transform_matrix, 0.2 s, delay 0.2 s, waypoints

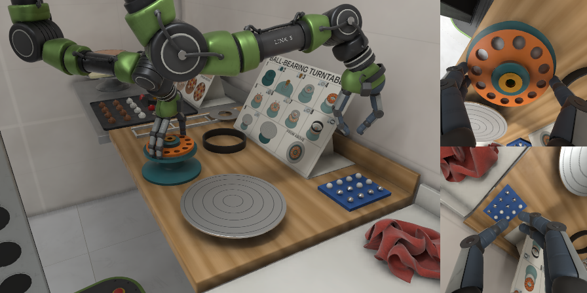R 620 -410 202, 0 0 -100, -71 71 0, 16, tips 0 -17 145, 12 16 147, -12 16 147. L 336 -28 89, -1 0 -100, 86 50 -1, 126, tips 0 68 143, 12 -78 143, -12 -77 143. Base. Camera -58 -837 522, 51 73 -45, 82 -57 0
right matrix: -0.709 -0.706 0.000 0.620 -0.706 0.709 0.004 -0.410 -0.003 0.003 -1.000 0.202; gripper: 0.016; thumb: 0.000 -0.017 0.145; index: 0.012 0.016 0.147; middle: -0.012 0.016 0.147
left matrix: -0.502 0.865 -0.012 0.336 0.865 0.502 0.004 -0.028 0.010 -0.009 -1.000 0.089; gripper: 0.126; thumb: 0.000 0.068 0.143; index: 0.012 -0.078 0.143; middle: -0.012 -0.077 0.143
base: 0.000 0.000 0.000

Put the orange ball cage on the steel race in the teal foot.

right matrix: -0.709 -0.705 -0.003 0.620 -0.705 0.709 0.005 -0.410 -0.002 0.006 -1.000 0.202; thumb: 0.000 -0.017 0.146
left matrix: -0.507 0.862 -0.005 0.336 0.862 0.507 0.000 -0.028 0.002 -0.005 -1.000 0.093; thumb: 0.000 0.072 0.144; index: 0.012 -0.081 0.142; middle: -0.012 -0.079 0.143
base: 0.000 0.000 0.001
